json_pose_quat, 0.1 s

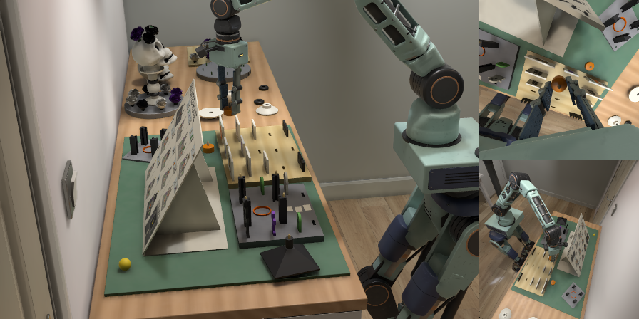R 541 -193 200, 1 -1 -100, 64 -77 2, 35. Base. Camera 637 1653 918, -6 -90 -43, -100 8 -4
{"arm": {"position": [0.541, -0.193, 0.200], "rotation": [0.009, 0.941, 0.338, 0.005], "gripper": 0.035}, "base": [0.000, 0.000, 0.000]}

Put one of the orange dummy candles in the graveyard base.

{"arm": {"position": [0.510, -0.151, 0.214], "rotation": [0.007, 0.931, 0.364, -0.001], "gripper": 0.030}}
